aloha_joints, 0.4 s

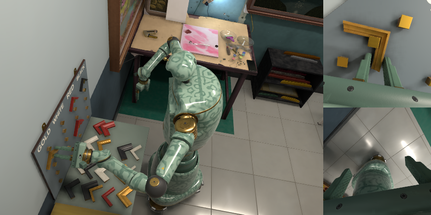R joints 29 83 -59 126 79 -74 103, 300 -377 -8, 0 1 -100, -56 -83 0, 110. L joints 84 68 -88 105 -20 -45 -9, 668 364 322, 99 -3 10, -9 -70 70, 25. Torso joints 279. Base. Camera 321 1000 1389, -9 -67 -74, -99 0 12
[1.465, 1.191, -1.532, 1.834, -0.352, -0.790, -0.151, 0.23, 0.500, 1.454, -1.031, 2.201, 1.384, -1.291, 1.795, 1.00, 0.279, 0.000, 0.000, 0.000]

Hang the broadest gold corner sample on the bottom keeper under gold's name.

[1.465, 1.241, -1.532, 1.904, -0.313, -0.805, -0.174, 0.23, 0.499, 1.455, -1.031, 2.202, 1.383, -1.290, 1.795, 1.00, 0.279, 0.000, 0.000, 0.000]
